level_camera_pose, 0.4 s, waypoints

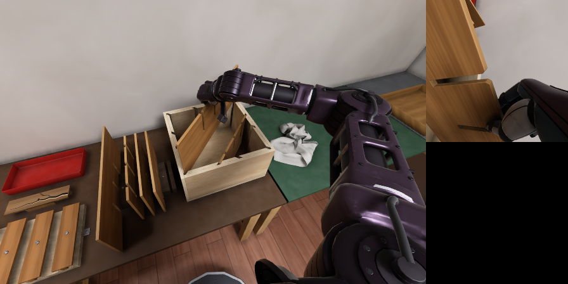R -7 399 528, 20 81 55, -91 -5 41, 3, tips 12 31 104, 20 46 106, 5 47 105, -8 33 50, -17 32 45. Base. Head -24 49. Camera 745, 0 76 65, 100 0 0
R498600382520581555409495541003t500500500i500500500m500500500r500500500l500500500 B500500500 E500500

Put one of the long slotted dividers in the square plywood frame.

R498601382519583552409495541000t506535479i496480490m499483490 E501500
